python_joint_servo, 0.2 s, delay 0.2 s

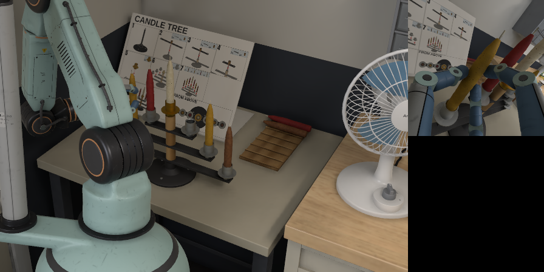R joints -51 32 137 102 -98 87, 318 61 211, 62 -79 -1, -79 -62 1, 25, tips 0 -20 146, 17 10 146, -19 10 146. Torso joints 222. Base. Camera -1080 -330 1039, 83 12 -55, 16 -99 2
arm.servo_j([-0.892, 0.562, 2.397, 1.784, -1.709, 1.514])
arm.gripper.move(0.025)
arm.move_thumb(0.000, -0.020, 0.146)
arm.move_index(0.017, 0.010, 0.146)
arm.move_middle(-0.019, 0.010, 0.146)
torso.move(0.222)
base.move(0.000, 0.000, 0.000)

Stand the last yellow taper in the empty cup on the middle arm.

arm.servo_j([-0.891, 0.577, 2.393, 1.784, -1.705, 1.526])
arm.gripper.move(0.010)
arm.move_thumb(0.000, -0.007, 0.140)
arm.move_index(0.013, 0.000, 0.142)
arm.move_middle(-0.017, 0.003, 0.143)
